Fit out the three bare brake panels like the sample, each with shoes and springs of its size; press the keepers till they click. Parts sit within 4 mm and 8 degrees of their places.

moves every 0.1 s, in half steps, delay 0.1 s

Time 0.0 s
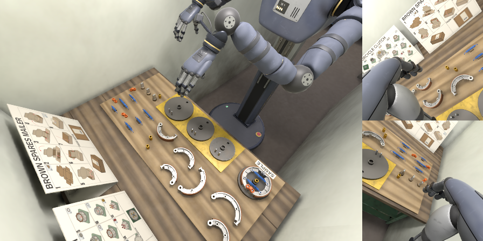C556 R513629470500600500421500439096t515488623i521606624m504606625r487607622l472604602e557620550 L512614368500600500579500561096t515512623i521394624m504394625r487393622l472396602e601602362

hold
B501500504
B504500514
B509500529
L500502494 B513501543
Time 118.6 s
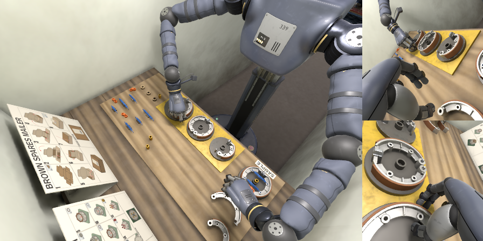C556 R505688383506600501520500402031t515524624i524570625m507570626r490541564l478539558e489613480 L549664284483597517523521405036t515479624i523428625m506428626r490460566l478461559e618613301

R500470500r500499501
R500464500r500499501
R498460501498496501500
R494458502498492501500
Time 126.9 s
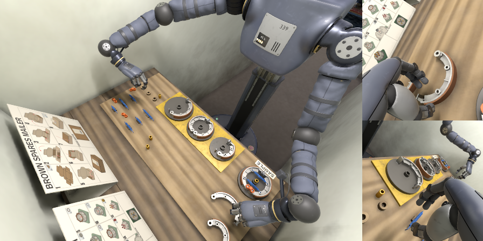C556 R452665412514597481591479463031t515524624i524570625m507570626r490540566l479539559e483604469 L562682270500600500600500499036t515479624i523428625m506428626r490460566l478461559e627650332

hold
L499514503
L499528503
L499534503500502500500
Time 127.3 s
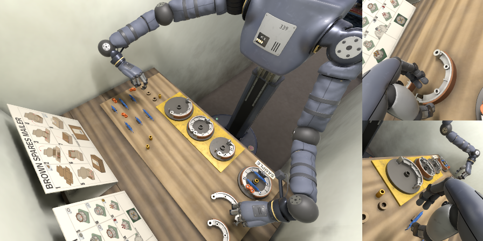C556 R452665412514597481591479463031t515524624i524570625m507570626r490540566l479539559e483604469 L562684270500600500600500500036t515479624i523428625m506428626r490460566l478461559e627650332

L499530503
L499528503
L501526502
L500520500
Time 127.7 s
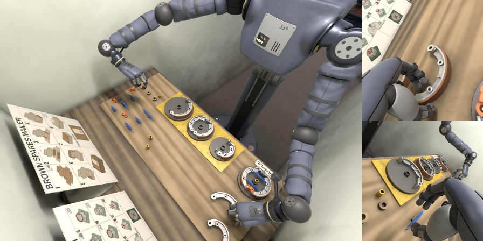C556 R452665412514597481591479463031t515524624i524570625m507570626r490540566l479539559e483604469 L562691271500600500600500499036t515479624i523428625m506428626r490460566l478461559e627650333

L500516500
hold
L500502500
L500500500
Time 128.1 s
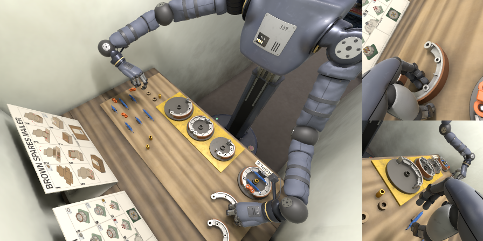C556 R452665412514597481591479463031t515524624i524570625m507570626r490540566l479539559e483604469 L562693271500600500600500499036t515479624i523428625m506428626r490460566l478461559e627651334

hold
Lt500496500i500503500m500505500
Li500504500
Lt500496500i500504500m500506500
Lt500496500i500504500m500506500
Li500504500m500506500
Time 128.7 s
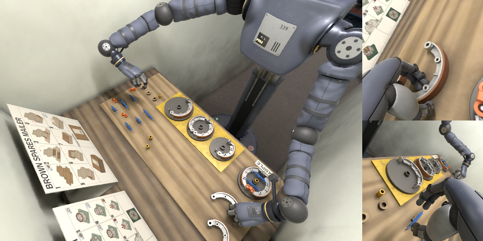C556 R452665412514597481591479463031t515524624i524570625m507570626r490540566l479539559e483604469 L562694271500600500600500499027t515475624i523432625m506433626r490460566l478461559e627651334

Lt500497500i500504500m500506499
Lt500497500i500504500m500506499
Lt500501500i500505500m500501500
Li500502500
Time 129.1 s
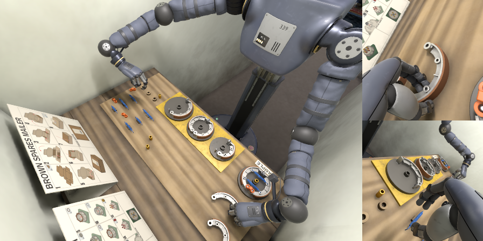C556 R452665412514597481591479463031t515524624i524570625m507570626r490540566l479539559e483604469 L562693271500600500600500499020t515473624i524436625m506439626r490460566l478461559e627651334

Lt500491498i500503499m500504498r500500499
Lt501481495i499506498m499508496r500500497l501500497
Lt502475492i498509497m499511495
L500496500t502477493i498510497r500500497
L498478501i499511496m500511495r500500497l501499497
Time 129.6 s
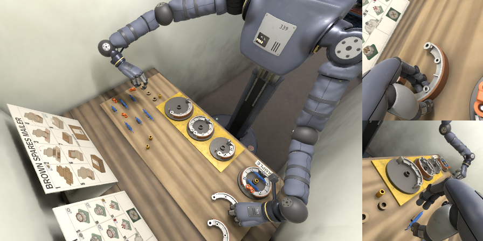C556 R452665412514597481591479463031t515524624i524570625m507570626r490540566l479539559e483604469 L562694271500600500600500499018t515471624i524437625m506439625r490460564l479461557e627651334

L495456498500496500500
L480432497500490500500r500500497
L461418498500486500500r500500497l500500498e465490492
L435420504500482500500
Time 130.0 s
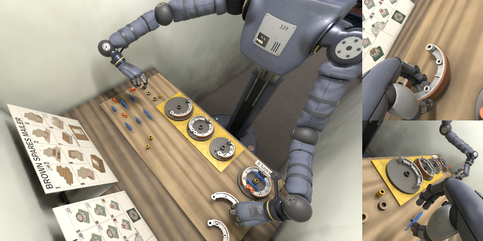C556 R452665412514597481591480463031t515524624i524570625m507570626r490540566l479539559e483604469 L560685270500600500600500502017t515471624i524437625m507440625r490460561l479460554e626650333

L415434512501480502500r500499497l500500498
L404454525501480502500e448488499
L402472541500482500500e469490497
L412486561500480500500t503478492r499499499l500499499e491498499
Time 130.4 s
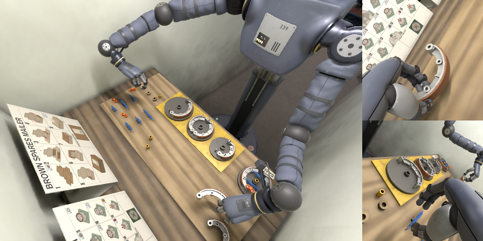C556 R452665412514597481591479463031t515524624i524570625m507570626r490540566l479539559e483603469 L543671273500600500599500516017t515471624i524437625m507440625r491459557l479460552e615647332

L427494576501478502500e506504504
L445502595501480502500e512514519
L462506605501480502500r500499499l500499499e517520526
L479514609501482502500e524522529
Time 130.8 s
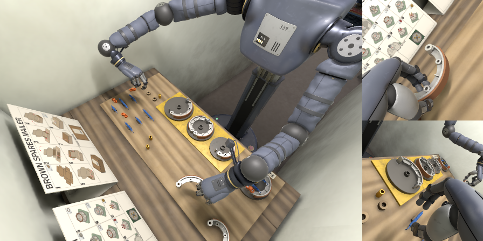C556 R452665412514597481591479463031t515524624i524570625m507570626r490540566l479539559e483603469 L527670289501600499595500531017t516470624i524437625m507440625r490458557l479459551e614648334

L492524606501482502500e531522531
L505540599503482501500e538522530
L512556590503484501500e537526539
L512570564500486500500e533522539
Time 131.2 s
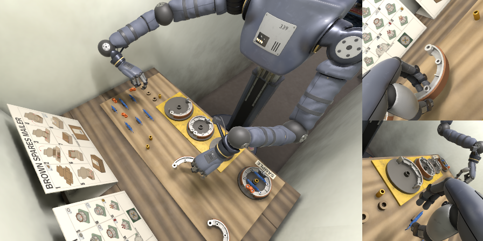C556 R452665412514597481591479463031t515524624i524570625m507570626r490540566l479539559e483603469 L525675312500600500590500543017t516470624i524437625m507440625r490457556l478458551e621653340

L510574537500488500500e529512519
L506564515e521504505
L503548501e512502502
L501526497e505500502
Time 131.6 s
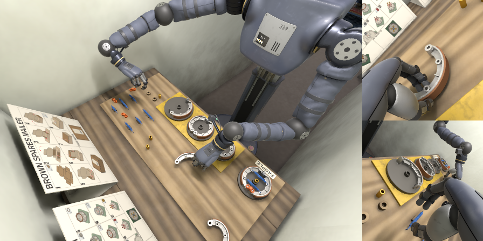C556 R452665412514597481591479463031t515524624i524570625m507570626r490540566l479539559e483604469 L527690322500600500586500551017t516470624i524437625m507440625r490457556l478458551e627656345

Le503500501
L501500502500498500500
hold
hold
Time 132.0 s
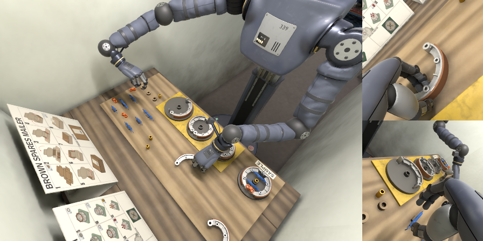C556 R452665412514597481591479463031t515524624i524570625m507570626r490540566l479539559e483603469 L528694322500600500586500551017t516470624i524437625m507440625r490457556l478458551e628656346

R512500482500504500500t500498500i500503500m500502499 Lt502483495i498509497m499508497
R525502464503510501500 Lt501494499i499503499m500503499
R539504446503514503500m500502500 Lt500501500i500499500m500499500
R550504431503518503500 L502498499t500502500i500498500m500498500
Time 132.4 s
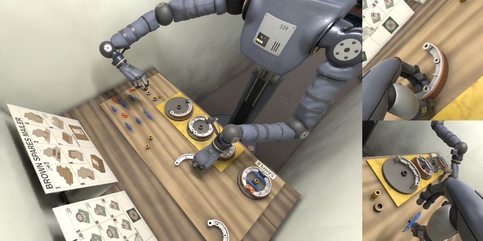C556 R454665408513597482589480460034t515523624i524572625m507572625r490540566l479539559e483604470 L527693322500600500586500551018t516471624i524436625m507439625r490457556l478458551e627656346

R558504419505522502500 L502490499t500503500i500497500m500497500
R561506414506524504500e499500496 L499480498t500504500i500496500m500496500
R560504412506524504500 L499470498t499506500i500493500m500491500r500500503l500501503
R561504414505522502500 L500466500500502500500t499504500i500495500r500501504
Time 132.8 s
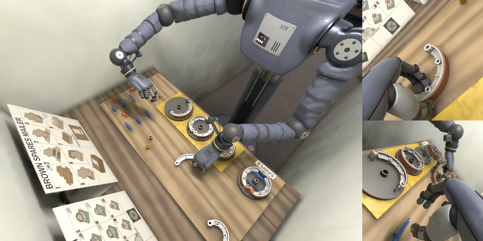C556 R466666392508598484583484446036t515522624i524572625m507573625r490540566l479539559e484605471 L527691322500600500586500551025t516474624i524433625m507436625r490457556l478458551e627656345

R561506414505522502500 L502464499500506500500m499494500r500502507l501502506
R561506414505524502500 L502464499500512500500r500501504l500501503
R561506414505524502500 L504460494497526503500r500500504
R561506414505524502500e499500449 L508458488495542504500r500500502l500500502
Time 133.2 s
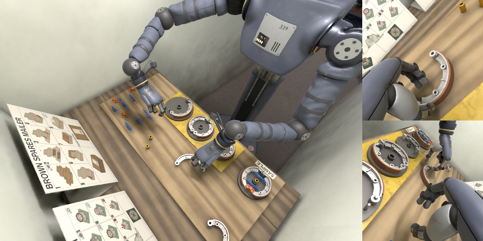C556 R478668373504599488572489432036t515522624i524572625m507573625r490540566l479539559e484607464 L528684321500600500588500547035t515478624i524428625m506428625r490459562l478460556e627655342

R560504412505522502500e501496442 L513460480495550504500r500500502
R560504412505522502500e504496434 L517462472496552506500r500500502
R561506414507524502500 L521468466498554505500r500500502l500500502
R561508414506524500500 L524474463498554505500
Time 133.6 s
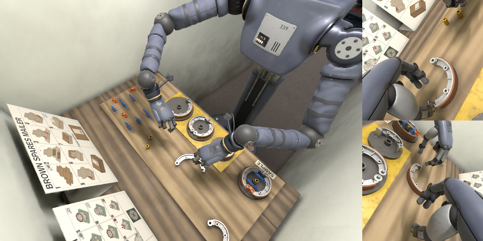C556 R491669354501600492560493420036t515522624i524572625m507573625r490540566l479539559e484607451 L530675317496600496599505515035t515479624i524428625m506428625r490459565l478460558e632649330

R559512414506524500500 L525480460498552505500r500501501l501500501
R556520418506524500500 L526482457498552507500
R548534432504520500500e527506427 L526486457498554507500
R535544447504518500500 L528488457500554506500
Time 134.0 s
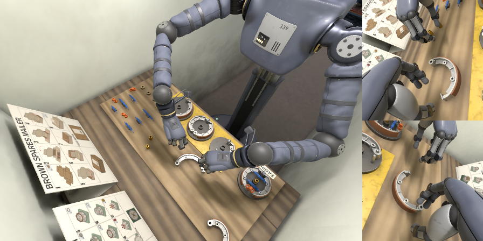C556 R503672335501600498545498411036t515522624i524572625m507573625r490540566l479539559e488608434 L535670309490599497597509475035t515479624i524428625m506428625r490460566l479460559e638640318

R519544471503512501500 L526488457500554506500l500501501
R507538491500508500500 L526488457501554508500
R500524500 L526490457501554508500
L525490456500554506500
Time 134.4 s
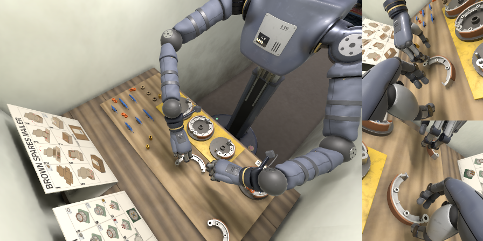C556 R508681328500600500536500407036t515522624i524572625m507573625r490540566l479539559e493611426 L540668299485599502579514440035t515479624i524428625m506428625r490460566l479461560e636633312

L525492456502554506500
L524492456502552506500
L521492461502548506500
L521492466501542504500
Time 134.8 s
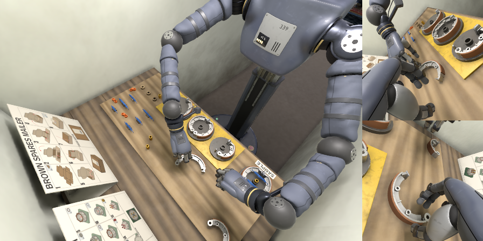C556 R508682328500600500536500407036t515522624i524572625m507573625r490540566l479539559e493612426 L546666290482598511548518414035t515479624i524428625m506428625r490460566l479461560e626626307

L516494474503532503500
L512496480503524501500
L506498489
hold
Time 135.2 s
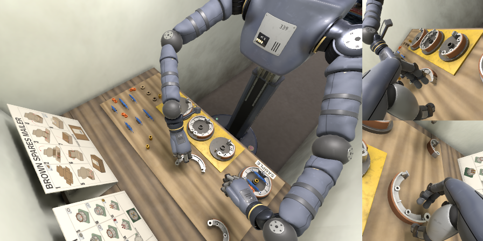C556 R508682328500600500536500407036t515522624i524572625m507573625r490540566l479539559e493612426 L549665284483597518525522406035t515479624i524428625m506428625r490460566l479461560e616619304

hold
hold
R502514499500496500500
R502528499501494502500
R501534497503494501500
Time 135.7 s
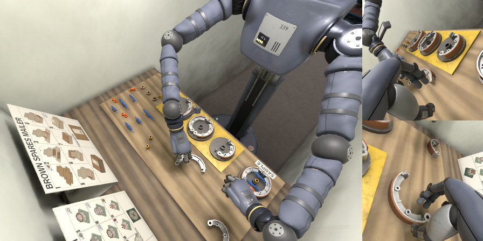C556 R508683328500600500537499407036t515522624i524572625m507573625r490540566l479539559e493612425 L549664284483597518524521405035t515479624i524428625m506428625r490460566l479461560e615618304

R503530497500494500500
R502528499500494500500
R500526500
R500520500500498500500
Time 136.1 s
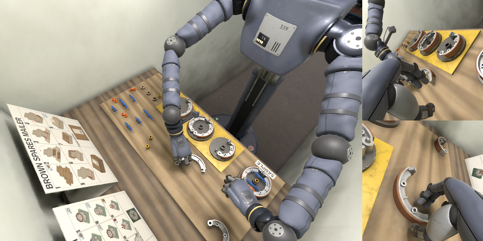C556 R508690327500600500541500409036t515522624i524572625m507573625r490540566l479539559e497616423 L549664284483597518524521405035t515479624i524428625m506428625r490460566l479461560e615618304

R500516500
hold
hold
hold
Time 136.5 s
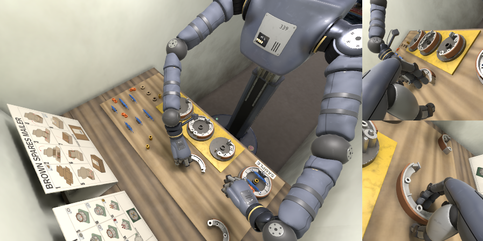C556 R508693327500600501542500409036t515522624i524572625m507573625r490540566l479539559e499618422 L549664284483597518524521405035t515479624i524428625m506428625r490460566l479461560e615618304

hold
Rt500504500i500496500m500495500
Rt500505500
Ri500495500m500495500
Rt500504500i500495500m500495500
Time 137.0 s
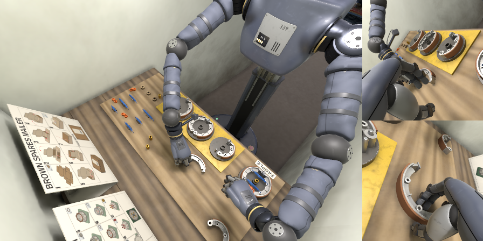C556 R508693327500600500542500409028t515525624i524569625m507568625r490540566l479539559e498618422 L549664284483597518524521405035t515479624i524428625m506428625r490460566l479461560e615618304

Rt500503500i500495500m500495500
Rt500503500i500495500m500494500
Rt500504500i500501500m500494500
Rt500499500m500494500
